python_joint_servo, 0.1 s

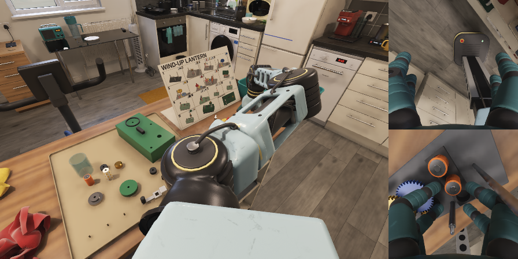R joints 80 136 -110 58 -68 71 -78, -99 -739 60, 0 0 -100, -100 9 0, 32, tips 19 -24 131, 19 24 131, -19 23 131, -19 -23 131. L joints 125 68 -94 129 -61 103 -26, 328 226 282, 0 0 -100, 0 -100 0, 112, tips 19 66 131, 19 -66 131, -19 -66 131, -19 66 131. Torso joints 737. Base. Head -83 41. Camera 60 -85 565, 9 -75 -66, -99 -12 0
right.servo_j([1.394, 2.377, -1.921, 1.010, -1.193, 1.246, -1.360])
right.gripper.move(0.032)
right.move_thumb(0.019, -0.024, 0.131)
right.move_index(0.019, 0.024, 0.131)
right.move_middle(-0.019, 0.023, 0.131)
right.move_ring(-0.019, -0.023, 0.131)
left.servo_j([2.189, 1.186, -1.647, 2.250, -1.070, 1.805, -0.455])
left.gripper.move(0.112)
left.move_thumb(0.019, 0.066, 0.131)
left.move_index(0.019, -0.066, 0.131)
left.move_middle(-0.019, -0.066, 0.131)
left.move_ring(-0.019, 0.066, 0.131)
torso.move(0.737)
base.move(0.000, 0.000, 0.000)
head.move(-1.449, 0.718)

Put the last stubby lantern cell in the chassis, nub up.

right.servo_j([1.301, 2.409, -1.819, 1.040, -1.168, 1.311, -1.354])
right.gripper.move(0.034)
right.move_thumb(0.019, -0.025, 0.131)
right.move_index(0.019, 0.025, 0.132)
right.move_middle(-0.019, 0.026, 0.131)
right.move_ring(-0.019, -0.026, 0.131)
left.servo_j([2.189, 1.187, -1.647, 2.250, -1.070, 1.805, -0.455])
